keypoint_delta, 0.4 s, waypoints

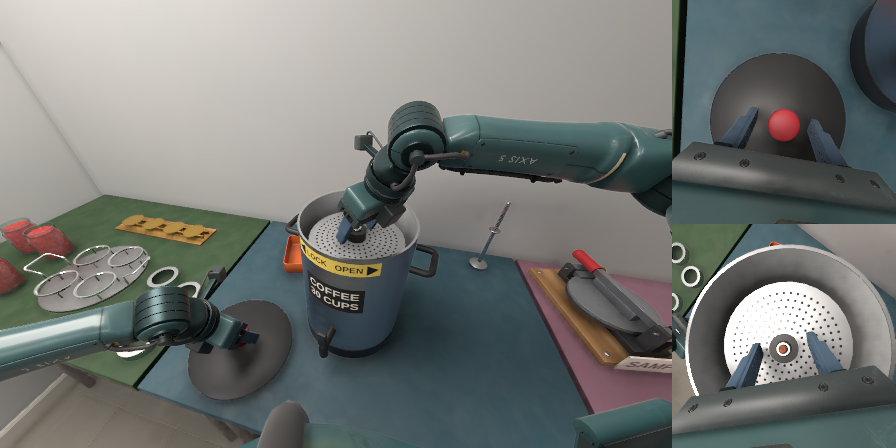R 39 270 351, -25 91 33, 79 0 61, 62. L -212 489 274, 16 91 38, 92 0 -38, 70. Base. Head -10 36. Camera 545, 0 59 81, 100 0 0

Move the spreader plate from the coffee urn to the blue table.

R499500500538500527466499472 L500500500500500500500500500 B500500500 E500500
